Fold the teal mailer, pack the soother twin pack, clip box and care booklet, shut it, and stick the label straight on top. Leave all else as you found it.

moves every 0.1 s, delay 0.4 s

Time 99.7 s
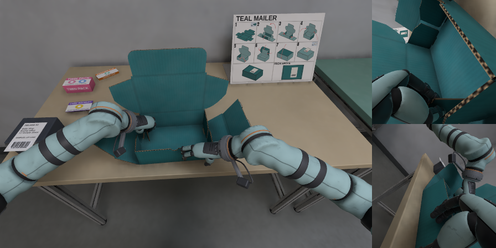C548 R508619320479595522405475520054t513504605i518571605m504572605e603598276 L466620349480591538412501453000t512466603i517457604m503456604e396592280 E500542

R555485504498499508500t500500499i500499500m500498500e539468467
R555490507498499507500t500501500i500499500e530474467
R554494511498500507500t501512498i500494499m500496499e520483468
R554498513498500508500t500501500i500501500m500501500e512493472
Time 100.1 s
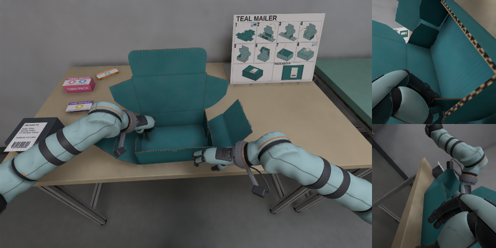C548 R517616314475594521406471520036t513513605i518562605m503562605e613595268 L466620350481591538412501453000t512466603i517457604m503456604e396592280 E500542

R554500515498499508500t500500501m500501500e505501479
R549501523498499508500t499496501
R541500533498500507500
R526500544498500507500
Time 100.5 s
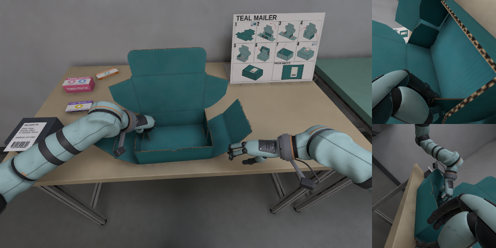C548 R541611317464592518410461520028t513518604i518558605m503559605e626583253 L465619350480591538412501453000t512466603i517457604m503456604e396592280 E500542

R510498551499500508500
R493492550501500509500
R480485543502500511500e469515539
R470489524503501510500e473519523
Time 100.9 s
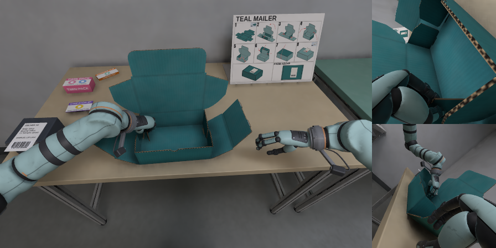C548 R561612327453587515415451520029t513518605i518560605m503560605e626585250 L465620350480590538412501453000t512466603i517457604m503456604e396592280 E500542

R465496505503501507500
R464493498502498504500
R463487497500495501500
R462489498500492500500
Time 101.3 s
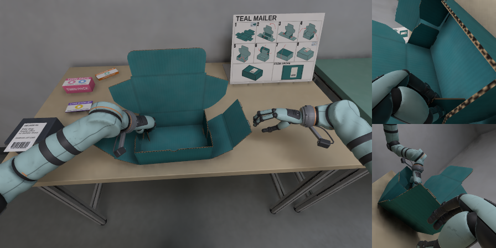C548 R560609348440579514424439519030t513518604i518560605m503560605e615591268 L465620349480591538412501453000t512466603i517457604m503456604e396592280 E500542

R461496499500489500500
R461503499500487500500 Lt509473485m501508497
R463507499500488500500
R472505499500491498500i500501500
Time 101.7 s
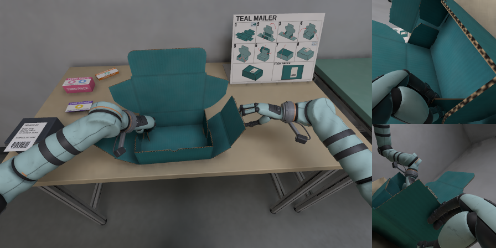C548 R544606349435574513427433516030t513518604i518560605m503560605e608595272 L465620350480590538412501453000t512466603i517457604m503456604e396592280 E500542

R480502499500494496500
R484503499501496497500 L499502500
R486506499501496498500i500503501 L499500501
R488509499500495495500 L499499501
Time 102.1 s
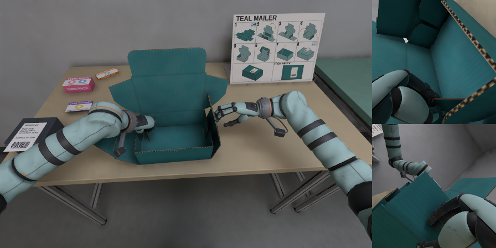C548 R528607348433574501426433502029t513518604i518559605m503560605e598596282 L466620349480590538412501453000t512466603i517457604m503456604e396592280 E500542

R489511499501496491500 L499498501
R494508499501498493500
R498503499i500499500m500500501
hold
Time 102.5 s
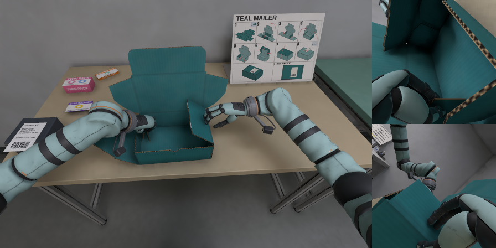C548 R521608348436577497423436496029t513518604i518559605m503560605e593595286 L465619350480591538412500453000t512466603i517457604m503456604e396591280 E500542

hold
R496506499501500492500m500500501
R492512499501500484500
R492515498501500481500m500499501
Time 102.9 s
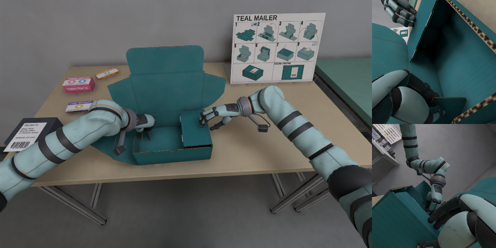C548 R519611347442582494419442492031t513518604i518562606m503561604e592594288 L466619350480591537412500452000t513466603i517456604m504457604e396591280 E500542

R495517498502500481500
R497519499502500481500i500498499
R499518500502501483500m500497500e496488510
R500511499501501489500i500497499e498492506
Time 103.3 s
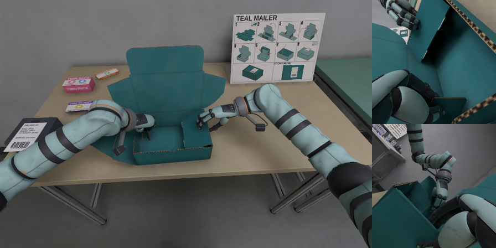C548 R517614347452588495413452491031t513518604i518561606m503562605e591592290 L465619350480591537412500452000t513466603i517456604m504457604e396591280 E500542

hold
Ri500498500m500498499
Lt507473485i499519489
Rt500503500i500501500m500497499
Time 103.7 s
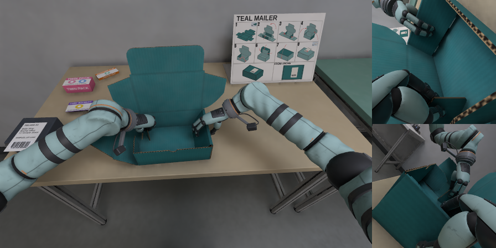C548 R516623347478597497403478491031t513518604i518561605m503562606e590587294 L466619350480591537412500452000t513466603i517457604m504457604e396591280 E500542

R501499500501500497500t500505500m500498499
R502499501501500494500m500499499
R502498501501500494500t500499500i500501501m500499500
R502498500500500496500t501512497i500492499m500494499
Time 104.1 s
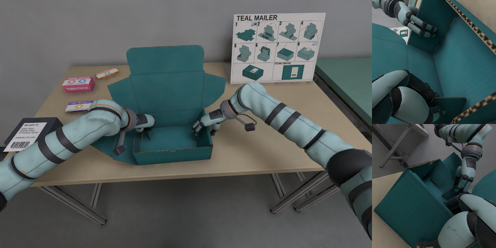C548 R516623347481598498402481491030t513518604i518560605m503561606e590586294 L466619350480591537412500452000t513466603i517457604m504457604e396591280 E500542

R503498500500500497500t502525491i499483496m500489497
R503498500500500497500t504533485i499478492m501486495
R503498499t504529486
Rt504529486i500479492m501486495
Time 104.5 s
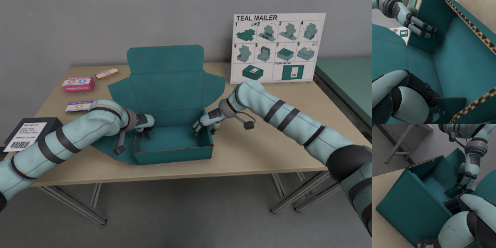C548 R517623348488599499401488491028t513521604i518562605m503562606e589584296 L466619350480591537412500452000t513466603i517457604m504457604e396591280 E500542

R502498499
Rt504528486m500487496
Rt503528486i499482494
hold
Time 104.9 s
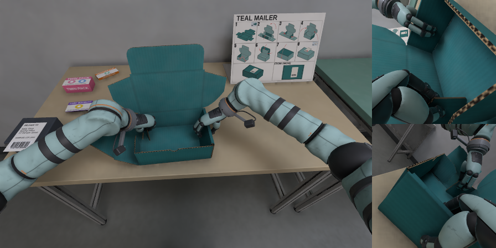C548 R518623348491600499401491491017t513528603i517557604m504558605e590583296 L466619350480591537412500452000t513466603i517457604m504457604e396591280 E500542

Ri499485494m500491497 L500500499
Rt503525487i500484493
Ri500483493m500490496
hold
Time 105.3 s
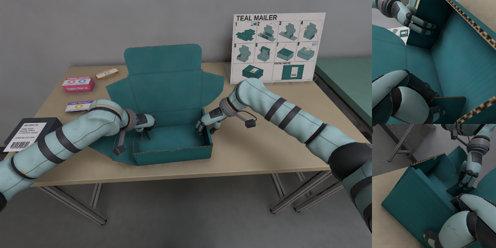C548 R518623348491600499401491491004t513534601i517550603m504551603e590583296 L465619350480591537412500452000t513466603i517456604m504457604e396591280 E500542

hold
Rt504526486m501490496
hold
Lt506473486
hold
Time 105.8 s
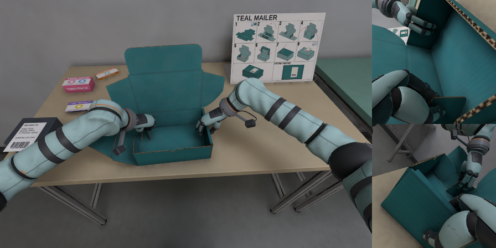C548 R518623348491600499401491491003t513534602i517549604m503550604e590583296 L466619350480591537412500452000t513466603i517456604m504457604e396591280 E500542

R500499499t503524488i499485494m500491496
R499503499t502520490i500488495m500493497
R498507499t502517492i500490496
R499509499t502516494i500492497m501495498
R499513499t501514494i499493497
R500515499t502514495m500496499 L500500500
R500515499t502513495i500494498
R501513499m500497499
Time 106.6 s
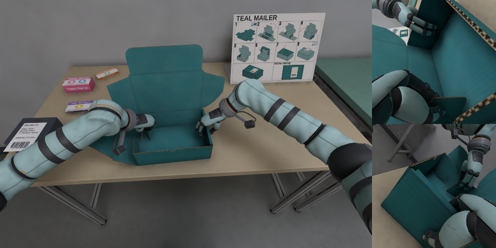C548 R518624348491600499401491491004t513533602i518549604m503550604e589583296 L465619350480591537412500452000t513466603i517456604m504457604e396591280 E500542

R501514499t502512496i500495499
hold
hold
hold
